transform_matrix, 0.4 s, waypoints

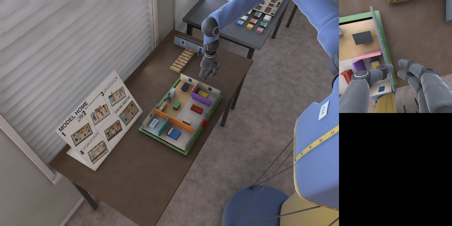R 582 -497 115, -4 -10 -99, -52 -85 10, 12, tips 0 -18 177, 15 17 178, -15 17 178. Base. Camera 526 592 1285, 14 -55 -82, -97 -26 1
matrix: 0.850 -0.525 -0.036 0.582 -0.526 -0.845 -0.095 -0.497 0.020 0.100 -0.995 0.115; gripper: 0.012; thumb: 0.000 -0.018 0.177; index: 0.015 0.017 0.178; middle: -0.015 0.017 0.178
base: 0.000 0.000 0.000

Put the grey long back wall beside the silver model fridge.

matrix: 0.380 -0.921 -0.089 0.625 -0.925 -0.376 -0.057 -0.573 0.019 0.104 -0.994 0.115; thumb: 0.000 -0.018 0.176; index: 0.015 0.016 0.178; middle: -0.015 0.016 0.178
